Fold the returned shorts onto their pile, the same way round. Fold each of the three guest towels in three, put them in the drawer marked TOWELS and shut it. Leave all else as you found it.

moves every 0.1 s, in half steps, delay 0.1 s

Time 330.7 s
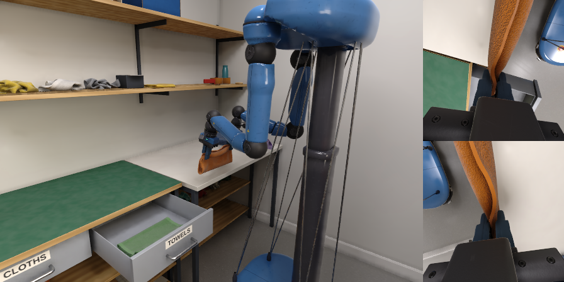C515 R528612617481597515424476561012e612575584 L493612573481597515576524439011e546575500

B498521500
B497527501
B497532501
B497537500
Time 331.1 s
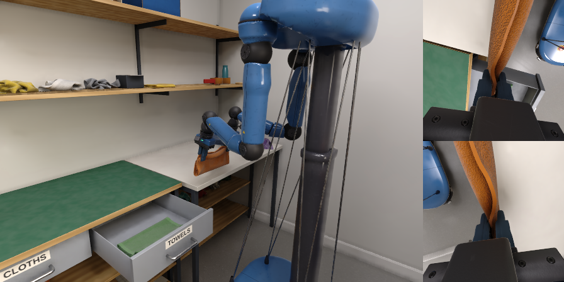C515 R522612608481597515424476561012e607575577 L487612565481597515576524439011e541575493

B497540500
B497544500
B497547501
B497551501
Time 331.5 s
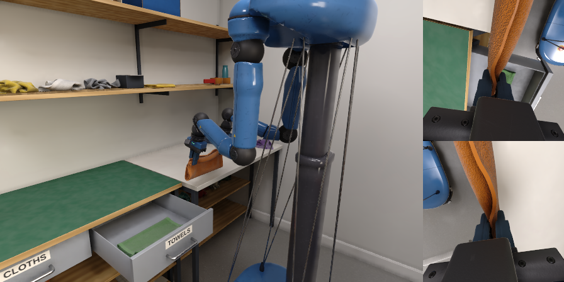C515 R511612593481597515424476561012e597575563 L476612550481597515576524439011e531575478

B497553501
B496555500
B496556500
B496556500
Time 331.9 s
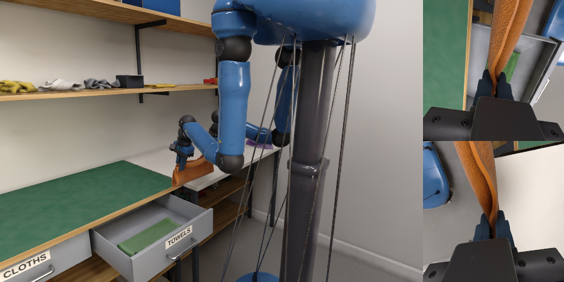C515 R497612573481597515424476561012e584575543 L462612529481597515576524439011e518575459

B496556501
B496556501
B496555501
B496553500
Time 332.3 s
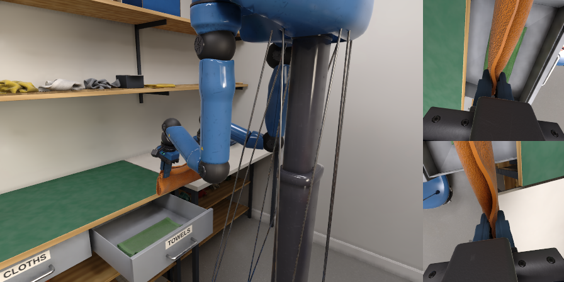C515 R483612552481597515424476560012e569575522 L448612508481597515576524440011e504575438

B497550500
B497547501
B497544501
B497540500
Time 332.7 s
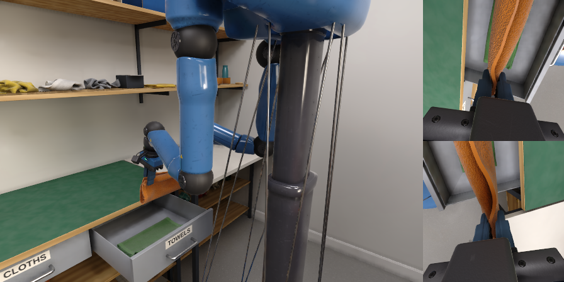C515 R470612533481597515424476560012e556575504 L435612490481597515576524440011e491575419

B498535500
B498530501
B498525500
B498520500
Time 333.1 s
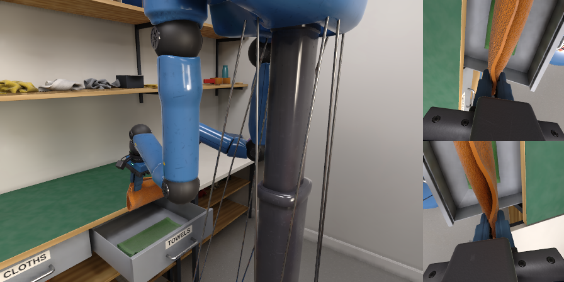C515 R461612521481597515424476560012e547575490 L426612477481597515576524440011e482575405

B499515500
B500509500
hold
hold
